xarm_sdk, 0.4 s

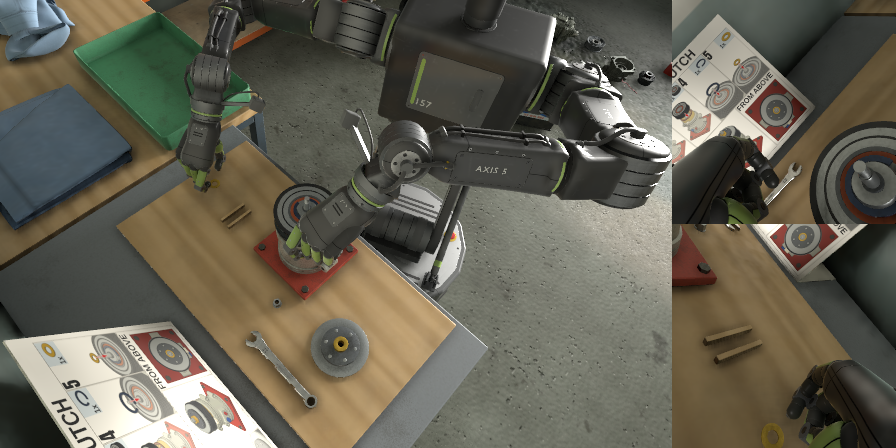R 372 -417 24, 0 2 -100, 100 6 0, 20, tips 17 23 106, 17 71 108, 6 44 75, -10 40 66, -21 39 59. L 508 -113 180, 1 0 -100, -78 62 0, 35, tips 15 -13 110, 15 -81 112, 6 -44 73, -10 -40 65, -21 -39 58. Camera 811 -13 799, -49 -13 -86, -37 93 7
right.set_servo_cartesian([372.1, -417.4, 24.0, 179.8, -1.0, 93.4])
right.set_gripper_position(175)
right.move_thumb(16.6, 22.8, 105.9)
right.move_index(16.9, 71.4, 107.7)
right.move_middle(6.2, 43.6, 74.7)
right.move_ring(-10.0, 39.9, 66.4)
right.move_little(-21.3, 38.8, 59.5)
left.set_servo_cartesian([507.8, -112.6, 179.6, -179.8, 0.3, -128.4])
left.set_gripper_position(311)
left.move_thumb(15.3, -12.5, 110.3)
left.move_index(15.0, -81.3, 111.8)
left.move_middle(6.2, -44.0, 72.9)
left.move_ring(-10.1, -40.2, 64.7)
left.move_little(-21.4, -38.9, 58.2)

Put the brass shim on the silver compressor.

right.set_servo_cartesian([372.2, -417.5, 23.6, 179.7, -1.1, 93.4])
right.set_gripper_position(176)
right.move_thumb(16.6, 22.7, 105.9)
right.move_index(16.8, 71.0, 107.9)
right.move_middle(6.2, 43.6, 75.0)
right.move_ring(-10.1, 40.0, 66.8)
right.move_little(-21.0, 38.8, 59.3)
left.set_servo_cartesian([578.0, -49.5, 165.0, -180.0, 0.2, -129.4])
left.set_gripper_position(307)
left.move_thumb(15.4, -12.8, 110.4)
left.move_index(15.0, -81.0, 111.0)
left.move_middle(6.2, -43.8, 74.4)
left.move_ring(-10.1, -40.4, 65.5)
left.move_little(-21.0, -38.7, 59.4)
